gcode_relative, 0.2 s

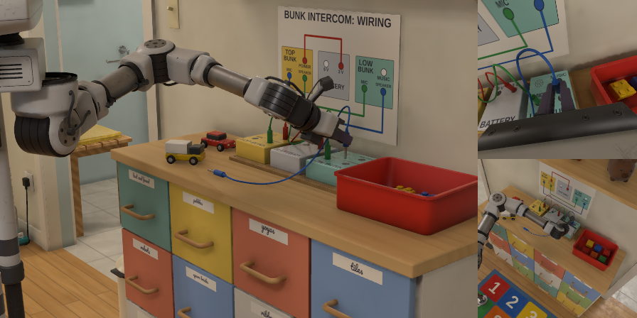R 882 65 116, 76 41 -51, 47 -88 0, 12. Camera 355 -1615 548, 16 95 -26, 98 -17 -2

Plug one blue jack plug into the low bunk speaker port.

G91 G1 X0.0 Y0.4 Z0.0 A0.0 B0.0 C0.0 S0.0
